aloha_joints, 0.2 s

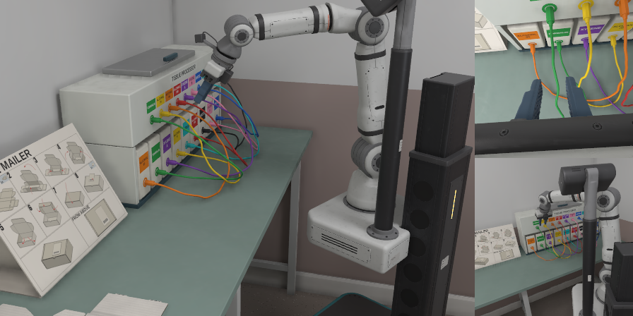R joints -56 3 94 -16 57 33, 399 410 316, 44 25 -86, 48 -88 0, 30. Torso joints 345. Base. Camera -762 1444 713, 65 -67 -35, -71 -70 0
[-0.976, 0.046, 1.639, -0.278, 0.991, 0.576, 0.27, 0.345, 0.000, 0.000, 0.000]

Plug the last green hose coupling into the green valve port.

done
